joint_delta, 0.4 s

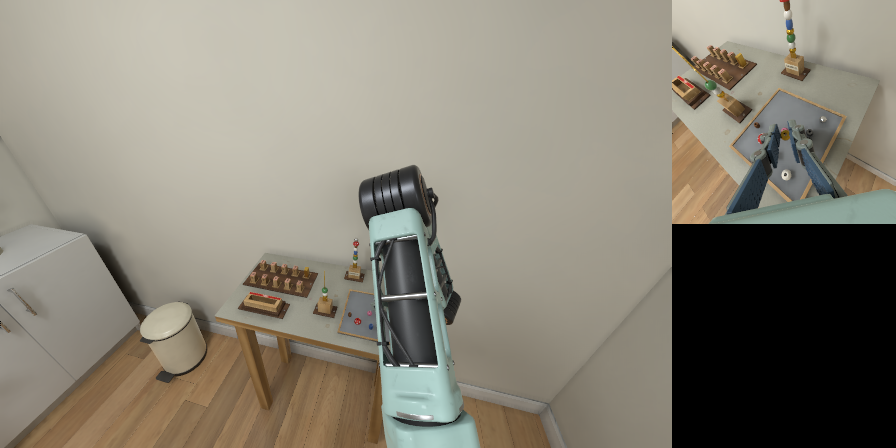R joints 8 49 -33 123 115 59 31, 535 -171 87, 69 22 -69, 30 -95 0, 17. Torso joints 394. Base. Camera 7 112 754, 83 -21 -52, -25 -97 0

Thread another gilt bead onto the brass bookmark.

R403390492516443423588497 B500500500
